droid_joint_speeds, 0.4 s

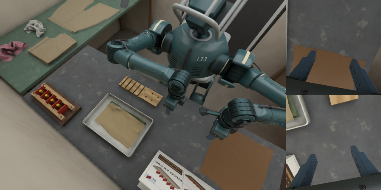R joints 110 7 -85 98 -69 94 2, 348 52 970, 0 0 -100, -100 0 0, 66. L joints 116 63 -92 121 112 -102 -30, 352 250 975, 0 0 -100, -100 1 0, 66. Torso joints 267. Base. Camera 642 119 1576, -38 -31 -87, -57 82 -4

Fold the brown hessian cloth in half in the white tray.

[0.00, 0.01, 0.00, 0.01, 0.00, 0.00, 0.00, 0.40, 0.00, 0.00, 0.00, 0.00, 0.00, 0.00, 0.01, 0.40, 0.000, -0.002, 0.170, 0.000]
